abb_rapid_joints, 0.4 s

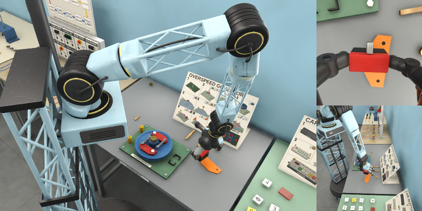R joints 13 67 13 114 -6 7 -29, 543 52 86, -11 21 -97, 89 46 0, 53, tips 0 -40 166, 30 95 177, 0 37 165, -30 94 176. Torso joints 811. Base. Camera 132 -741 1151, 17 73 -66, 97 -22 0
MoveAbsJ [13.0,67.1,13.1,114.5,-5.5,6.9,-28.5], vmax, fine, tool0;
g_MoveTo 53.1;
Set_thumb [0.0,-39.7,166.0];
Set_index [30.3,94.7,176.5];
Set_middle [0.0,36.8,165.3];
Set_ring [-30.3,94.2,175.9];
Set_torso [811.4];
Set_base [0.0,0.0,0.0];

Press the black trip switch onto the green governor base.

MoveAbsJ [8.9,67.6,11.4,124.7,-8.7,-2.2,-31.0], vmax, fine, tool0;
g_MoveTo 38.3;
Set_thumb [0.0,-19.5,159.2];
Set_index [30.3,94.4,176.7];
Set_middle [0.0,8.7,153.4];
Set_ring [-30.3,94.3,175.8];
